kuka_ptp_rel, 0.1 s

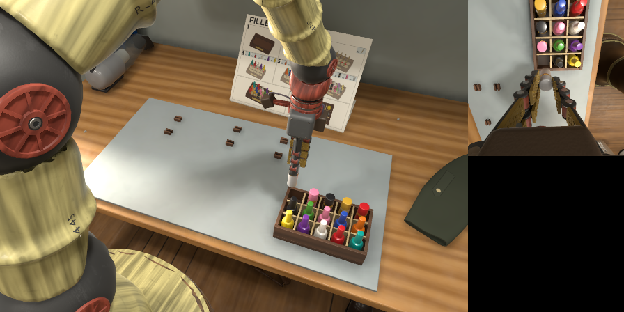R joints 11 12 45 86 0 37 71, 562 -106 184, 0 0 -100, -99 -12 0, 22. Torso joints 309. Base. Camera -22 -247 820, 61 32 -72, 45 -89 -1

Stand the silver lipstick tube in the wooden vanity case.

PTP_REL {A1 0.36, A2 0.19, A3 -0.12, A4 -0.25, A5 0.57, A6 0.26, A7 -0.94}
GRIP(0.0)
